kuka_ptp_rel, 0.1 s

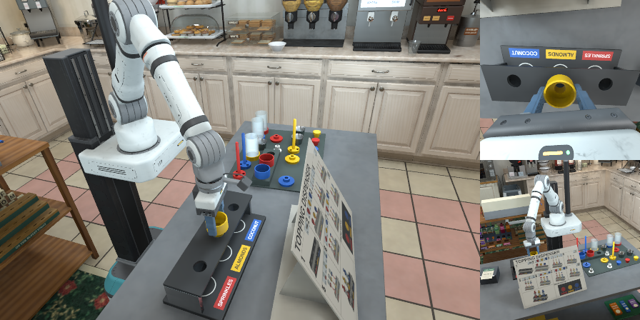R joints 34 37 99 1 45 -41, 520 -310 134, 0 1 -100, 10 -99 -1, 56. Torso joints 546. Base. Camera 799 -819 690, -31 78 -54, 94 33 -6

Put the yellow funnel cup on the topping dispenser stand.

PTP_REL {A1 0.04, A2 0.22, A3 0.07, A4 0.01, A5 -0.27, A6 -0.03}
GRIP(52.0)
